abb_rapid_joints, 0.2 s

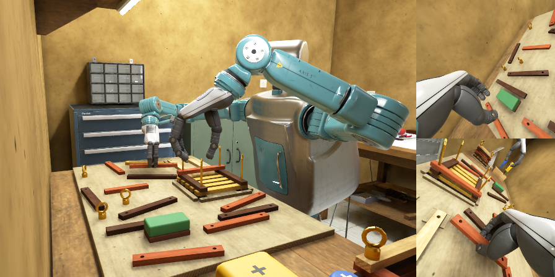R joints 100 39 -74 92 100 -68 -27, 584 -110 55, 0 -1 -100, 24 97 -1, 17, tips 15 32 124, 22 64 125, 4 64 125. L joints 123 69 -78 95 89 -80 13, 587 380 198, 0 0 -100, -97 24 0, 36, tips 15 -21 124, 21 -72 125, 4 -72 125. Torso joints 134. Base. Camera 788 960 338, -35 -92 -18, -93 36 1
T_ROB_R: MoveAbsJ [99.6,39.0,-74.1,91.5,99.6,-67.6,-26.8], vmax, fine, tool0;
T_ROB_R: g_MoveTo 17.2;
T_ROB_R: Set_thumb [15.2,31.6,123.7];
T_ROB_R: Set_index [21.6,63.6,124.7];
T_ROB_R: Set_middle [4.1,64.0,124.7];
T_ROB_L: MoveAbsJ [122.6,69.0,-77.6,94.9,89.2,-79.8,13.2], vmax, fine, tool0;
T_ROB_L: g_MoveTo 35.9;
T_ROB_L: Set_thumb [15.1,-21.3,124.2];
T_ROB_L: Set_index [21.0,-72.1,125.2];
T_ROB_L: Set_middle [3.9,-72.4,125.3];
Set_torso [133.6];
Set_base [0.0,0.0,0.0];

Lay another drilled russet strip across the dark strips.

T_ROB_R: MoveAbsJ [104.6,36.0,-72.4,90.4,103.0,-72.4,-25.8], vmax, fine, tool0;
T_ROB_R: g_MoveTo 2.8;
T_ROB_R: Set_thumb [16.2,44.6,119.9];
T_ROB_R: Set_index [21.1,55.1,122.2];
T_ROB_R: Set_middle [4.2,58.6,122.9];
T_ROB_L: MoveAbsJ [122.4,69.0,-77.7,94.9,89.2,-79.5,13.2], vmax, fine, tool0;
T_ROB_L: Set_thumb [15.0,-21.2,124.2];
T_ROB_L: Set_index [20.9,-71.9,125.1];
T_ROB_L: Set_middle [3.9,-72.0,125.3];
Set_torso [134.7];
Set_base [-0.1,0.2,0.0];
